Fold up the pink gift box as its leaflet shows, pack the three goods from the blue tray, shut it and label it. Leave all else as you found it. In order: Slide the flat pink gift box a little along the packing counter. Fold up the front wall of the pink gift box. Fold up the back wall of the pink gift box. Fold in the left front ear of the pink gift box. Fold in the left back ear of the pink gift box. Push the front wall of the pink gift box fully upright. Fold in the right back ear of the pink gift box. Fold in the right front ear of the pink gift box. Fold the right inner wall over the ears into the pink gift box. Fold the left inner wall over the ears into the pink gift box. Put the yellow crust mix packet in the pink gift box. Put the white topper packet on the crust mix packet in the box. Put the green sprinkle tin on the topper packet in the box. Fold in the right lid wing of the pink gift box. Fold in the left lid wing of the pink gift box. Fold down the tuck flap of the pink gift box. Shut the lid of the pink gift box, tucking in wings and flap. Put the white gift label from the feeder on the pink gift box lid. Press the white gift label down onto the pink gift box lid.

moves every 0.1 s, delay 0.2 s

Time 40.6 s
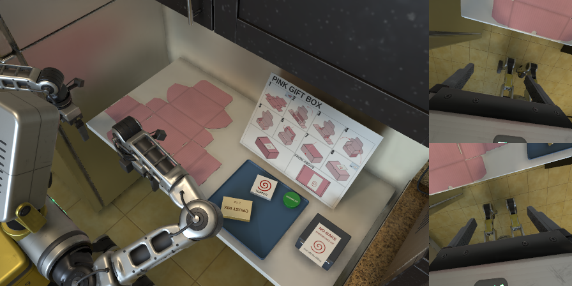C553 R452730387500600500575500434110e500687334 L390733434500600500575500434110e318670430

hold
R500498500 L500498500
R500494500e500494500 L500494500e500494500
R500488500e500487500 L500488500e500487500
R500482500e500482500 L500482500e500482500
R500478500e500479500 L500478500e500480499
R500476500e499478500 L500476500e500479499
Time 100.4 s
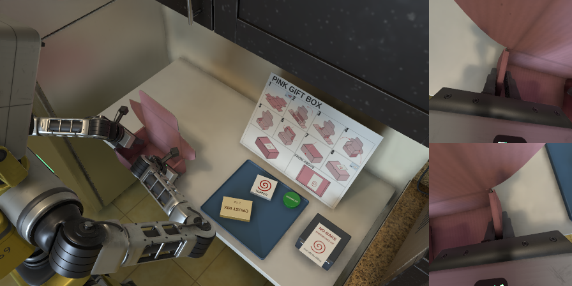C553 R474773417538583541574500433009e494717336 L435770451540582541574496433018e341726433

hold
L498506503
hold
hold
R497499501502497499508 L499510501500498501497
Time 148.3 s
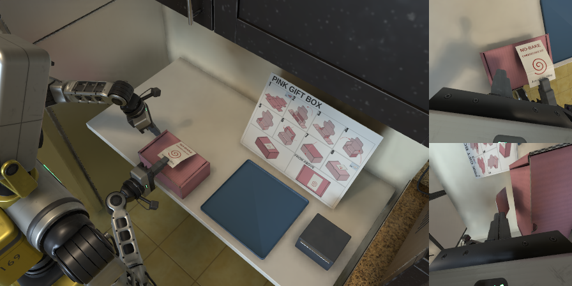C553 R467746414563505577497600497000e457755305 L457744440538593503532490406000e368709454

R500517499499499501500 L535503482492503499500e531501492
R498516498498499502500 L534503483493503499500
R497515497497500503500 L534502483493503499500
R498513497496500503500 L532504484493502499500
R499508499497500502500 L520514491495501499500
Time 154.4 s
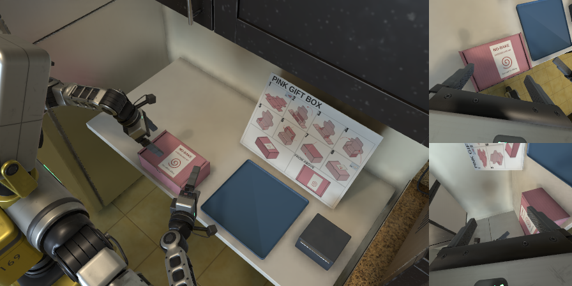C553 R493734387523512596497599489110e496704268 L459736425547588502528488405110e372710454

hold
hold
hold
hold
hold
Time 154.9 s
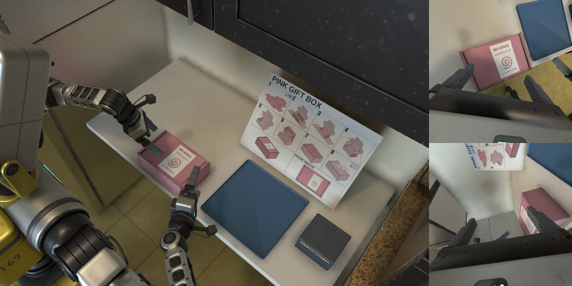C553 R493734387523512596497599489110e496704268 L459736425547588502528488405110e372710454

done
